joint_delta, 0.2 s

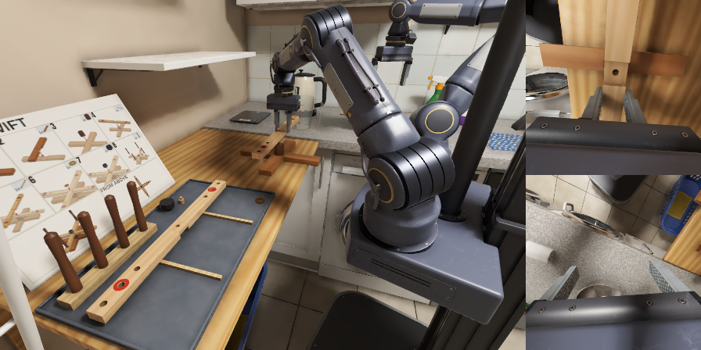R joints -17 -24 -22 106 -29 94 40, 240 -378 256, 0 0 -100, 72 70 0, 110. L joints -37 57 0 60 -16 75 -33, 513 -100 106, 0 0 -100, 97 26 0, 31. Torso joints 530. Base. Camera 30 700 401, 52 -72 -46, -81 -58 -1

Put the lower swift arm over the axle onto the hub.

L502503499507499491501469 B500500500
